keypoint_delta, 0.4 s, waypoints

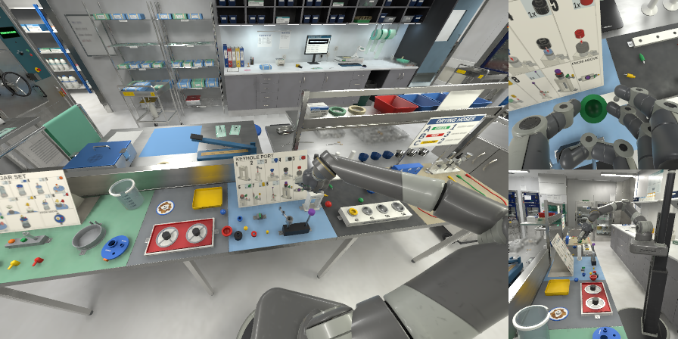R 270 626 559, 7 88 47, 99 0 -16, 39, tips 0 -32 177, 30 41 178, 0 31 179, -30 -25 119. Base. Camera 839, 0 68 73, 100 0 0

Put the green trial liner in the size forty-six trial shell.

R643500485531500499499499494t500510498i500500500m500484496r500500500 B500500500
